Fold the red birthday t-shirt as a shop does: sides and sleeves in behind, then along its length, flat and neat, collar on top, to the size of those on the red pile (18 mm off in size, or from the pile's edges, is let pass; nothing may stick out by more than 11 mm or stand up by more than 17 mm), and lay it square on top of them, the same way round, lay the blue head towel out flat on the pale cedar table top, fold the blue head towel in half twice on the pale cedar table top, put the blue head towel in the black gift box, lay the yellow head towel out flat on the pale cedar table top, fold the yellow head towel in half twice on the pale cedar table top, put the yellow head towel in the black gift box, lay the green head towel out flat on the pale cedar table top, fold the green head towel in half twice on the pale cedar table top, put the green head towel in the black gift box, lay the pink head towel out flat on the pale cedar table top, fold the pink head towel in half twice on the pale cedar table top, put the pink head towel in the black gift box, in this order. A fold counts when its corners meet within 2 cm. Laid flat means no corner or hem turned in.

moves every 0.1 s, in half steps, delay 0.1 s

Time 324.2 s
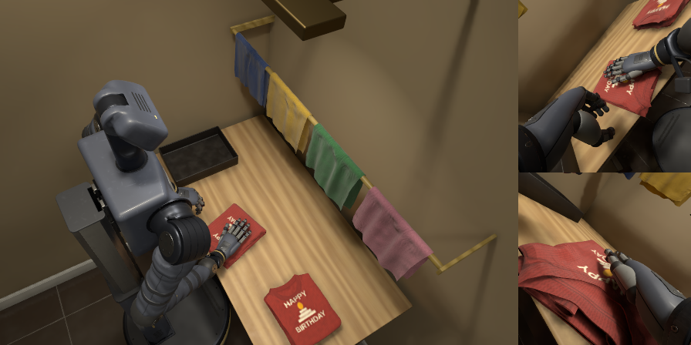C555 R488873422525588540547453575029t555604574i527644597m504653602r482645598l460623585e430796331 L447840440500600500401500486031t514476624i521430625m504430625r487429622l473428609e360781487

R500510500
R500510500
R500510500
R500510500
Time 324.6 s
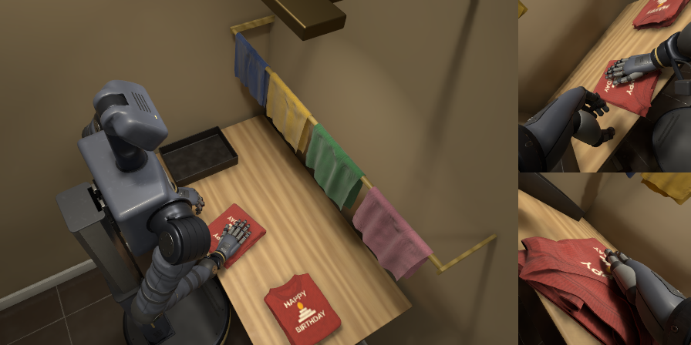C555 R488875423525588540547453575029t555604574i527644597m504653602r482645598l460623585e429796333 L447840440500600500401500486031t514476624i521430625m504430625r487429622l473428609e360781487

R500510500
R500510500
R500510500e509504500
hold
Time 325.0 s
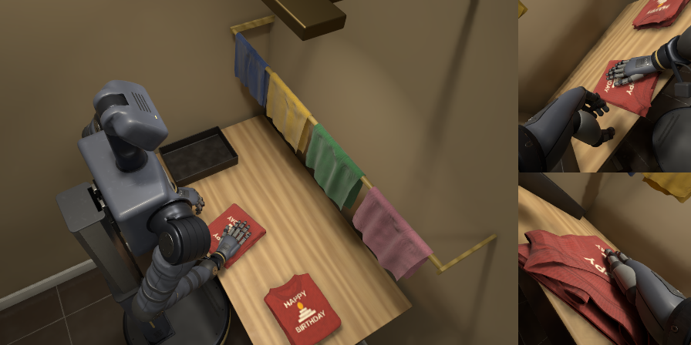C555 R488877423525588540547453575029t555604574i527644597m504653602r482645598l460623585e430797334 L447840440500600500401500486031t514476624i521430625m504430625r487429622l473428609e360781487

R501504498
hold
R500502500
hold
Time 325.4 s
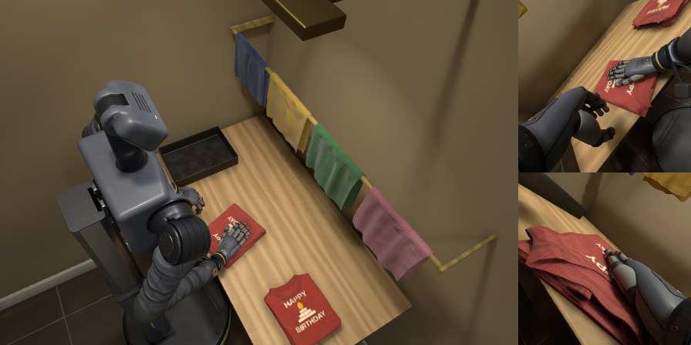C555 R488877422525588540547453575029t555604574i527644597m504653602r482645598l460623585e431797334 L447840440500600500401500486031t514476624i521430625m504430625r487429622l473428609e360781487

hold
hold
R500504500
R500508500
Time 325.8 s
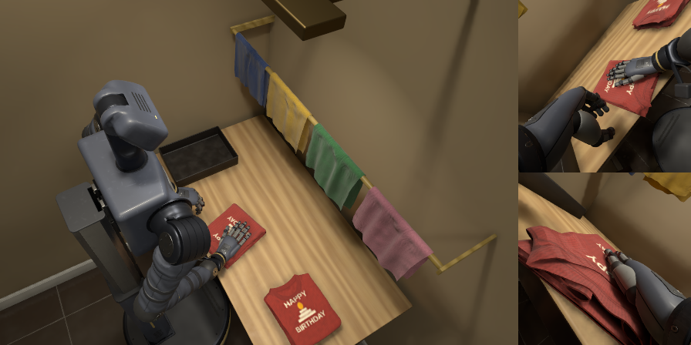C555 R488878422525588540547453575029t555604574i527644597m504653602r482645598l460623585e431797335 L447840440500600500401500486031t514476624i521430625m504430625r487429622l473428609e360781487

R500508500
R500508500
R501508498t501500500
R501508498
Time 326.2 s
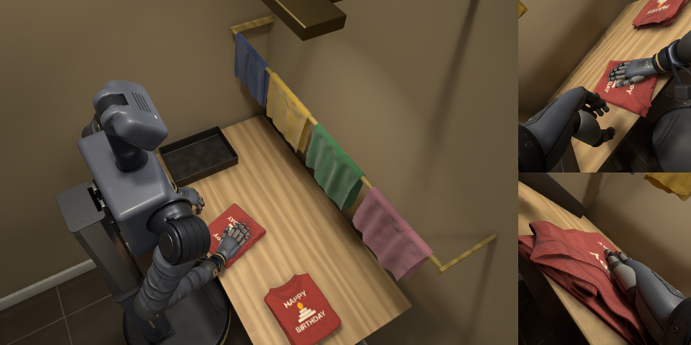C555 R488879423525588540546453575029t555604574i527644597m504653602r482645598l460623585e431797336 L447840440500600500401500486031t514476624i521430625m504430625r487429622l473428609e360781487

R500508500
R500508500
R501510498
R501510498t500500501i500499501
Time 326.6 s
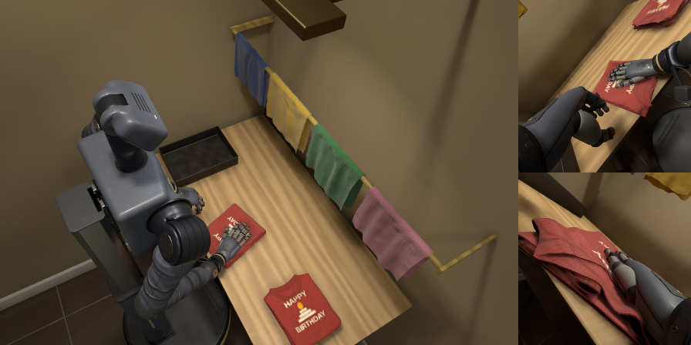C555 R488880423525588540546453575029t556604574i527644596m504653602r482645597l460623585e431798337 L447840440500600500401501486031t514476624i521430625m504430625r487429622l473428609e360781487

R501510498
R501512498
Rt500499501l500499501
R501512498t498500501
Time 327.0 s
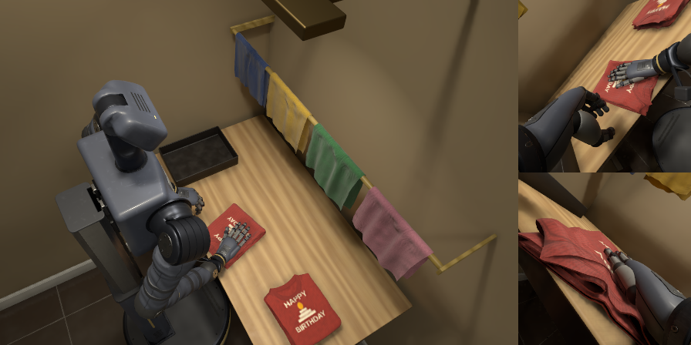C555 R488880423525588540546452575030t557604574i527644596m504654602r482645597l460623585e431798337 L447840440501600500401501486031t514476624i521430625m504430625r487429622l473428609e360781487

Rt500500501r501499501
Rt499500501
Ri500499502
Rr500498501 L502500501
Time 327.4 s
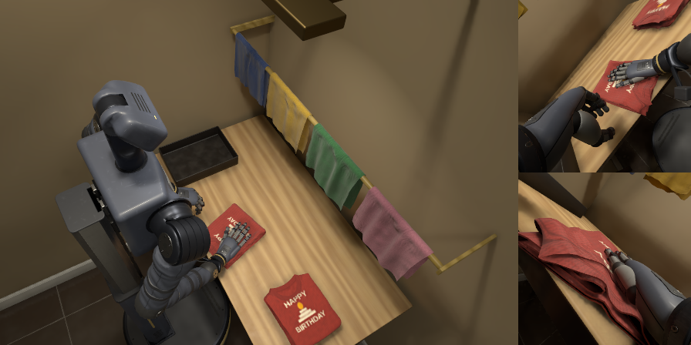C555 R488880423525588541546452575029t555604574i527644596m505654602r483645597l460623585e431798337 L447840440500600500401501486031t514476624i521430625m504430625r487429622l473428609e360781487

hold
Rt500499502i501499500
Ri501500499r500499501
Rt501499501i500499500r500499502
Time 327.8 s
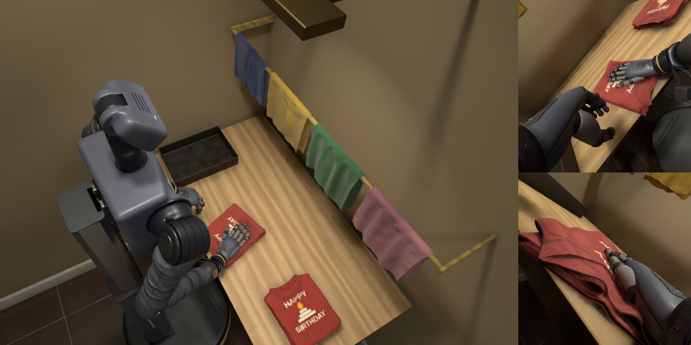C555 R488880423525588541546452575030t556604574i527644597m505654602r483644597l460623585e431798337 L447840440501600500401501486031t514476624i521430625m504430625r487429622l473428609e360781487

Rt500499501i500498502
Rt502498501
Rt501499501
Rm499499501
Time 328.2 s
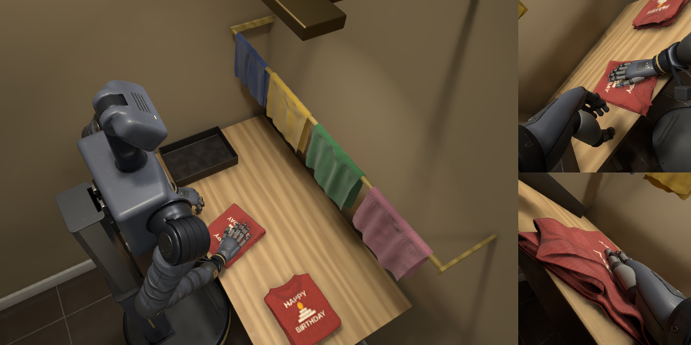C555 R488880423525588541546452575029t555604574i527643597m505654602r483645597l460623585e431798337 L447840440501600500401501486031t514476624i521430625m504430625r487429622l473428609e360781487

Rt501499501
hold
R500502500500500500500i499499502
R501504498m500500501
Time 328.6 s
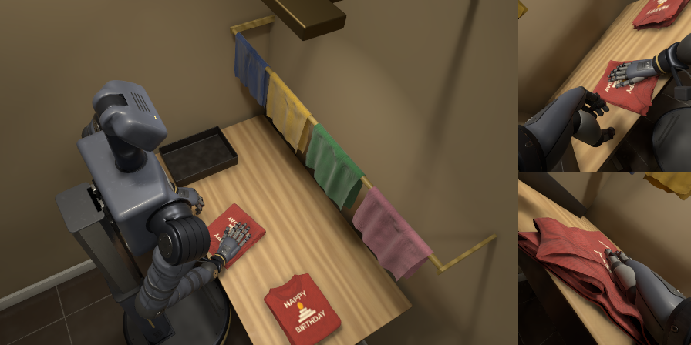C555 R488880423525588541546452575029t555604574i527643597m504653602r483645598l460623585e431798337 L447840440501600500401501486031t514476624i521430625m504430625r487429622l473428609e360781487

R499508497497500501500l500500501
R499506497e505500494
R499502497r500500501e506500492
Ri500499500e504500495
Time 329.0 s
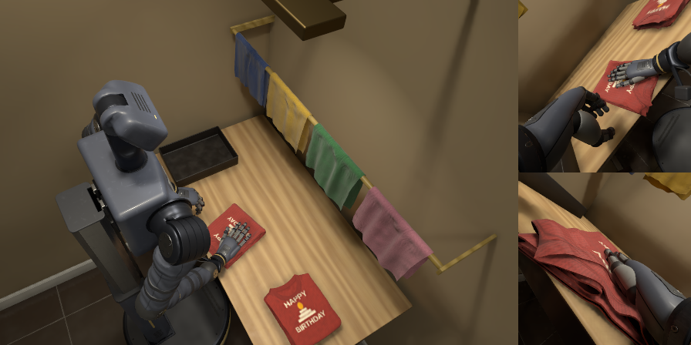C555 R488880423525588541546452575030t555604575i527643598m504654602r483644598l460623585e432798336 L447840440501600500401501486031t514476624i521430625m504430625r487429622l473428609e360781487

Rr499500501
Rt501500500m500499500
Rm500500499l500500499
Ri499500500
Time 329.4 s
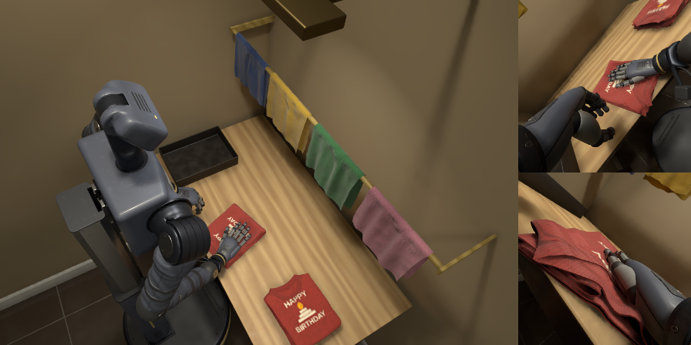C555 R488880423525588540546453575029t556603575i527643597m504653603r482644599l460623586e432798335 L447840440500600500401500486031t514476624i521430625m504430625r487429622l473428609e360781487

Rr500500499l500500499
Rt499500500i500501500r500500499l500500499
Rm500500501l500500499e511502492
Rr500500498l499503495e518504484
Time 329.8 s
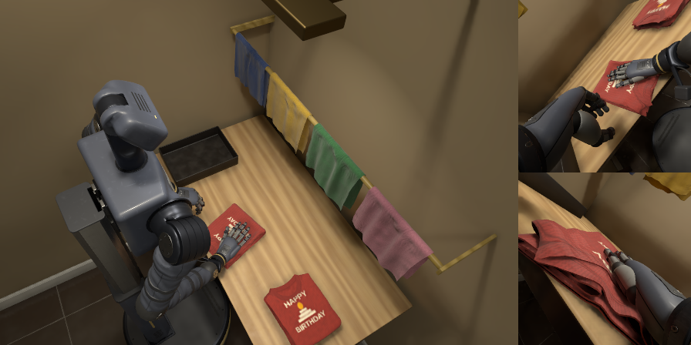C555 R488880423525588540546452575030t556604575i526644596m504654601r482643600l461621588e432798336 L447840440500600500401500486031t514476624i521430625m504430625r487429622l473428609e360781487

Rr500500498l499503494e522504482
Ri500499501r500500497l499503493e521504483
Rr500501496l500501496e520504485
Rm500499500r500504492l500501496e520504485
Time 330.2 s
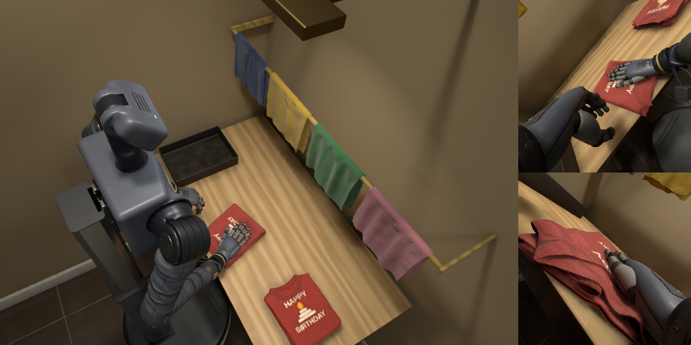C555 R488880423525588540547452575030t555604574i527643597m504654602r482644598l460623583e437799331 L447840440500600500401500486031t514476624i521430625m504430625r487429622l473428609e360781487

Rm500499499l500500501e520504485
Rr500503497l500501500e521502488
Rt501500500l500500501e521502488
Rm500500501r500500502l500499502e523502489
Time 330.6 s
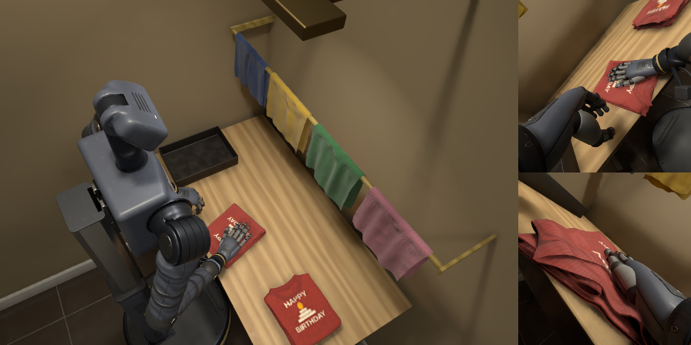C555 R488880423525588540547453575029t556604574i527644597m504653601r482648592l460624583e441799329 L447840440500600500401500486031t514476624i521430625m504430625r487429622l473428609e360781487

Rm500499502r500499503e524502487
Ri500499500m500499502r500497505e526502488
Rm500500501e528504487
Rt499500500l500499501e530502488
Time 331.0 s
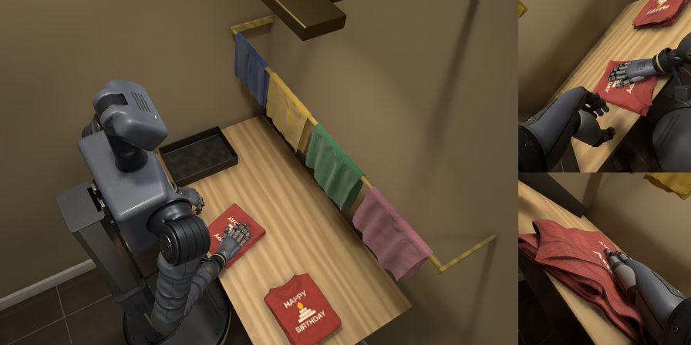C555 R488880423525588540547453575029t556604574i527643597m504653602r482646596l460623584e444799327 L447840440500600500401500486031t514476624i521430625m504430625r487429622l473428609e360781487

Re535502487
Rr500499501e541502488
Ri500500501e546502486
Rr500499501e545502488
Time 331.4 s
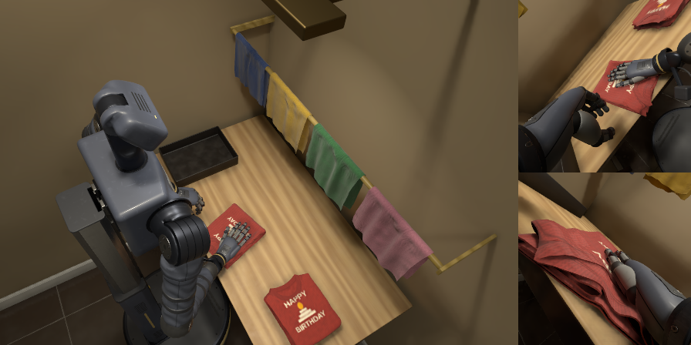C555 R488880423525588540547453575029t555604574i527643596m504654602r482645597l460623585e451800324 L447840440500600500401500486031t514476624i521430625m504430625r487429622l473428609e360781487

R497504496r500499501
R496504494498502499500
R495504491498506499500m500499500
R492504489499506502500
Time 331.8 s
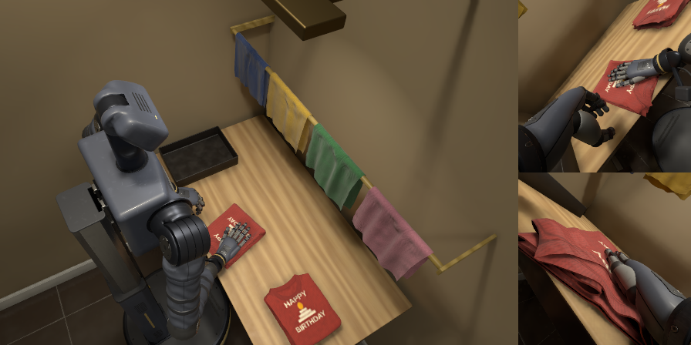C555 R488880422526588540547453574029t555604574i527644597m504654602r482645597l460623585e456800322 L448840440500600500401500486031t514476624i521430625m504430625r487429622l473428609e360781487

R491504487499506502500
R492504485500508500500t501499501
R492502485500510500500
R491502487500510500500
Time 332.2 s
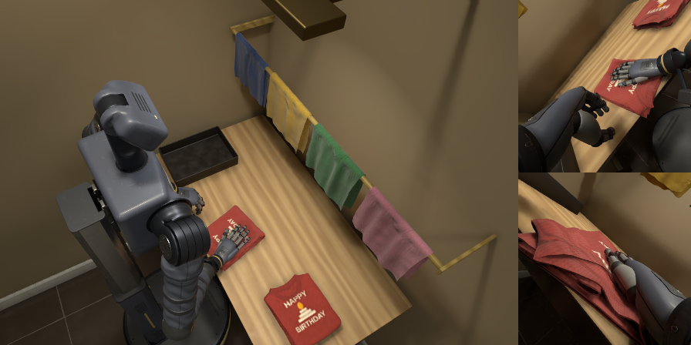C555 R487880419528588538552453571029t555604574i527644597m504653601r482645597l460623585e452799322 L447840440500600500401500486031t514476624i521430625m504430625r487429622l473428609e360781487

R489502486500510500500m501500501
R489502486500510500500t499500500
R491502487500508500500m500500501
R491502487500508500500t498500500
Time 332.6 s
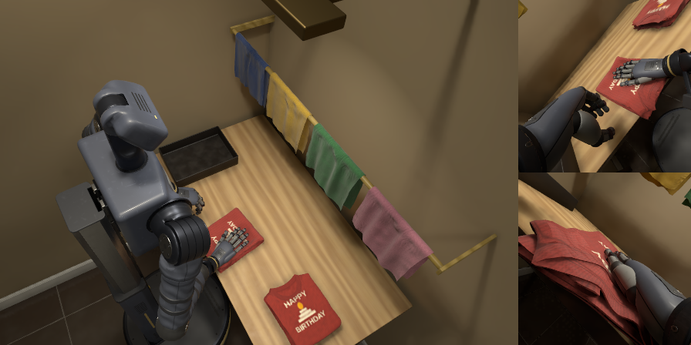C555 R485880417530588536557453568030t555604574i527644597m505654602r482645597l460623585e449799322 L447840440500600500401500486031t514476624i521430625m504430625r487429622l473428609e360781487

R491502487500510500500t498500500e490496498
R491502487500510500500t497501500m500499500
R492502485500508500500
R492502485500508500500
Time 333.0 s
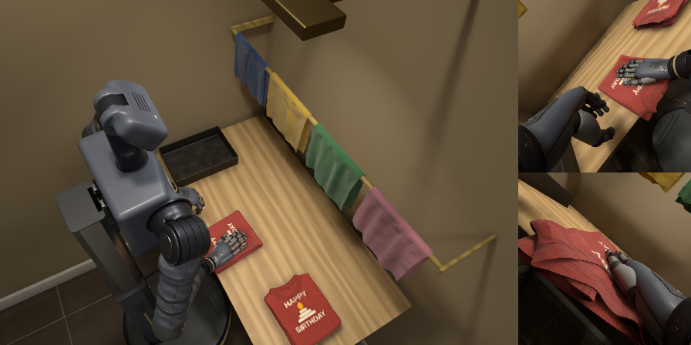C555 R484880414533588534561453563028t552605574i527644597m504653602r482645597l460623585e445798321 L447840440500600500401500486031t514476624i521430625m504430625r487429622l473428609e360781487

R491502487500510500500
R491502487500510500500
R492500489500508500500t499500501
R492500489500506500500l500501500
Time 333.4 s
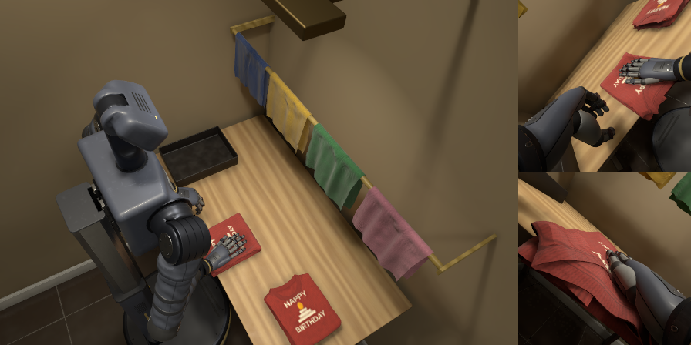C555 R482880412535588532565453559028t551605574i527643597m504653602r482645597l460623585e442797321 L447840440500600500401500486031t514476624i521430625m504430625r487429622l473428609e360781487

R494502493500506500500
R498502495i499499501
Rt501500500
hold
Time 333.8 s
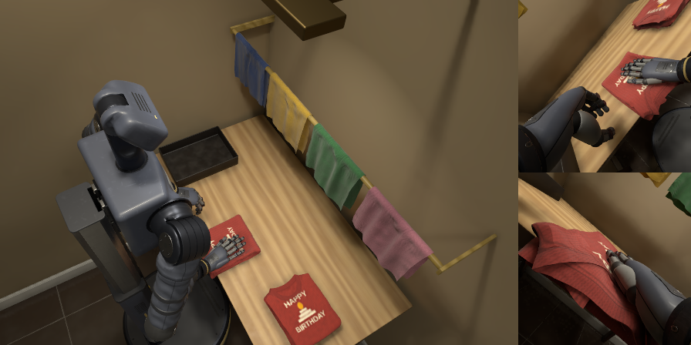C555 R481880411536588531567453557028t551605575i527643597m504653602r482645597l460624585e441797321 L447840440500600500401500486031t514476624i521430625m504430625r487429622l473428609e360781487

Rl500499500
Rt500500499
hold
hold
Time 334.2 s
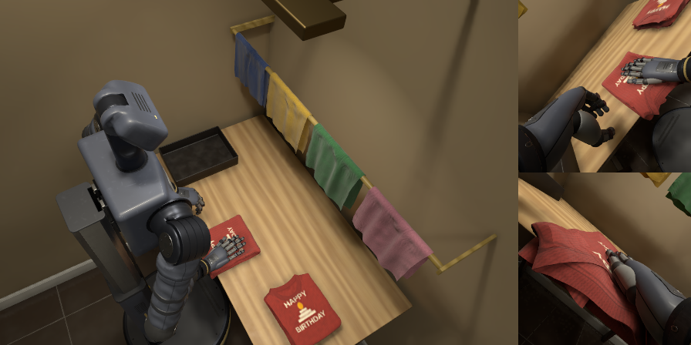C555 R481880411536588531567453558028t552605574i526643597m504653602r482645598l460623585e441797321 L447840440500600500401500486031t514476624i521430625m504430625r487429622l473428609e360781487

Rt499500500
Ri501500500
R498496499t500500501 L501500498
R499490497 L504500495500502500500
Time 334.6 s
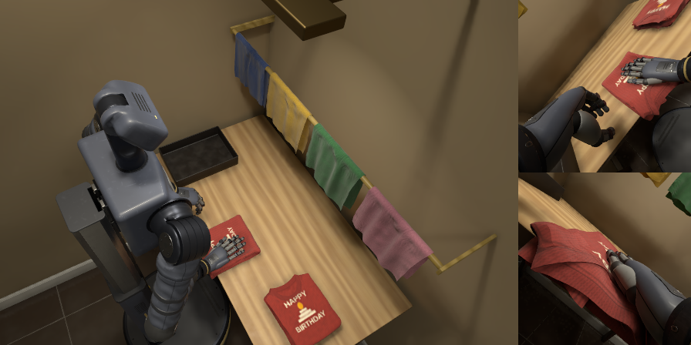C555 R481879411536588531567453558028t551605574i527643597m504653602r482645598l460623585e441796321 L448840440500600500401500486031t514476624i521430625m504430625r487429622l473428609e360781487

R502482496 L509502491
R504474497t501500500 L510502487499504502500t501501500i500499500m500499500l500499500
R504466495500500500500t503499500 L514502484499506502500
R503460493497500501500t504499500r500501499 L519500482500506500500t500501500r500499500l500499500
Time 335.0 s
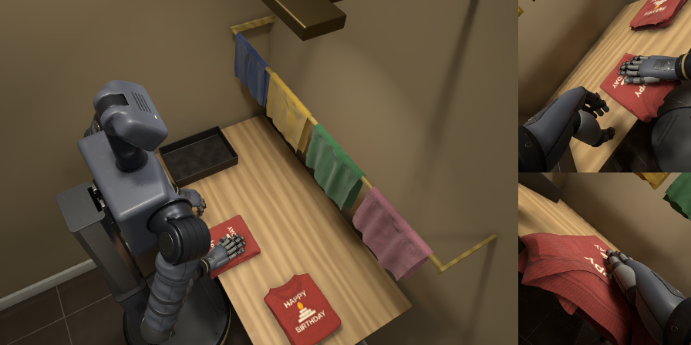C555 R482875410536588531567453558028t552605574i527643597m504653602r482644598l460623585e439795319 L449840438500600500401500488032t515476624i521430625m504430625r487429622l473428609e362783486

R506456492496500503500 L521502479500506500500t500502500i500499500m500498500r500498500l500498500
R505454489496498505500e473478478 L523502480500508500500t500501500m500499500
R506456487495498506500e483478475 L524502482500508500500t500503500i500497500m500497500r500497499l500497500
R507456485495498506500t501500500e491480472 L526502481500508500500t500501500i500499500m500499500r500499499l500499500
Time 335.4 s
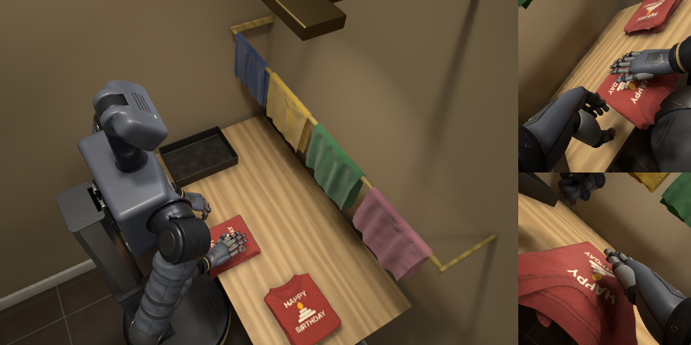C555 R483865407532591528568458560029t556604574i527643597m504653602r482645597l460623585e432789313 L454841433500600500400500494035t515478624i521428625m504428625r487427622l473425609e367788483

R505460485496498505500e492480474 L525502483500506500500t500503500i500497500m500497500r500497500l500497500
R504466486496498505500t501500500e492482479 L524500487500506500500t500501500i500499500m500499500r500499500l500499500
R503474488t499500500e494486484 L518500489500506500500t500502500i500498500m500498500r500498500l500498500
R502480490498500504500e497490488 L512500493
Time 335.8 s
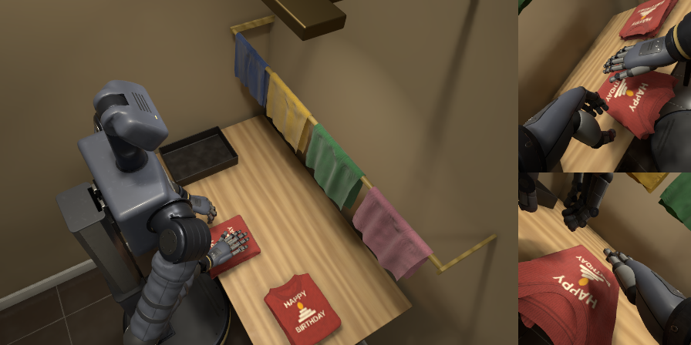C555 R483858404529592526568462562029t557604574i527643597m504653602r482645597l460623585e431786310 L459841430499600500400500498039t515480624i521426625m504426625r487425621l472423609e371791482

R501488494t499500500 L508500497
Lt500501500
hold
hold
